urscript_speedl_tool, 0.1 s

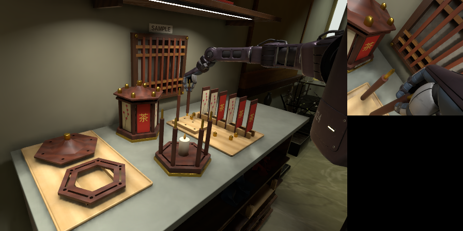R 94 255 997, 0 100 0, -87 0 50, 7, tips 13 29 104, 20 47 105, 5 51 105, -8 35 47, -18 35 43. Base. Camera 446, 2 37 93, 100 -6 0

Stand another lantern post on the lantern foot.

speedl(in_tool([0.179, -0.089, -0.040, -0.06, 0.02, -0.38]), a=5)
rq_move(255)
set_thumb([0.000, 0.000, 0.000])
set_index([0.000, 0.000, 0.000])
set_middle([0.000, 0.000, 0.000])
set_ring([0.000, 0.000, 0.000])
set_little([0.000, 0.000, 0.000])
set_base([0.000, 0.000, 0.00])
